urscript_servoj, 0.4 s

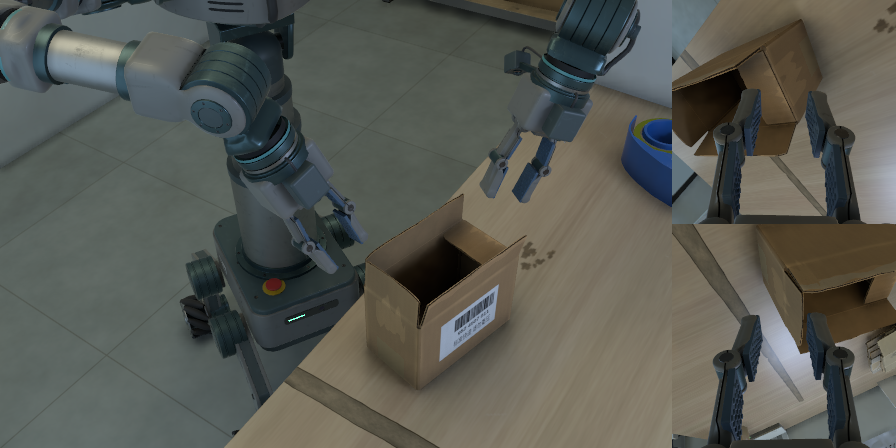R joints 117 35 -109 88 -65 60 -147, 596 -99 203, 16 38 -91, -26 91 33, 35. L joints 98 39 -85 84 107 -81 34, 574 135 178, -2 -38 -92, 20 90 -38, 35. Torso joints 262. Camera 1141 -311 753, -70 27 -67, 41 91 -6
servoj([2.0449, 0.6058, -1.9082, 1.5386, -1.1353, 1.0454, -2.5580]) # right
rq_move(162) # right
servoj([1.7157, 0.6744, -1.4781, 1.4730, 1.8682, -1.4132, 0.5889]) # left
rq_move(162) # left
set_torso([0.262])

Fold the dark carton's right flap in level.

servoj([1.9571, 0.5207, -1.9288, 1.4091, -1.2089, 0.9293, -2.4874]) # right
rq_move(254) # right
servoj([1.6014, 0.6905, -1.4727, 1.4775, 1.7845, -1.2786, 0.4255]) # left
rq_move(254) # left
